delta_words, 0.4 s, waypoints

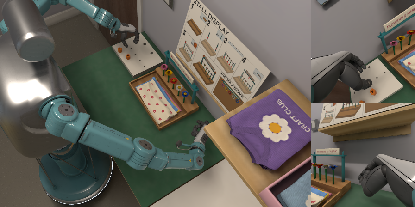R 221 1288 658, -14 55 82, 76 -48 45, 0, tips 21 44 80, 18 47 124, 6 44 75. L -109 1221 1084, 10 98 -15, -84 0 -53, 37, tips 15 -21 124, 21 -73 125, 4 -73 125. Base. Camera 1399, 1 86 51, 100 -2 0

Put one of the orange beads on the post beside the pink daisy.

R right 0t500500500i500500500m500500500 L left 70 down 81 away 69 tipaway 8 cw 1 tipleft 6 open 1t500500500i500500500m500500500 B500500500
